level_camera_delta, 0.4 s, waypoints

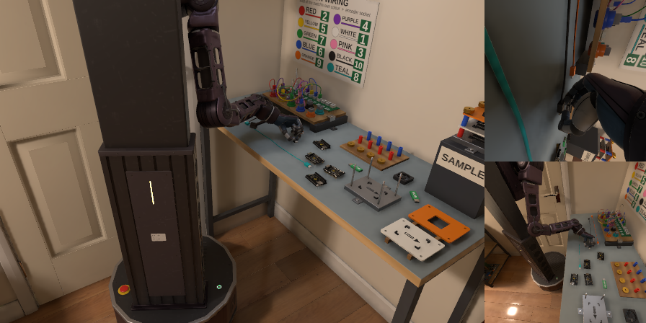R 206 640 1174, 50 64 -58, 76 1 65, 4, tips 9 25 89, 16 45 92, 6 37 62, -8 34 55, -18 33 50. Base. Camera 1446, 0 53 85, 100 -1 0

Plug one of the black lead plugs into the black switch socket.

R501505499500500500496t508519493i504484488m500500496r500500497l501500498 B500500500
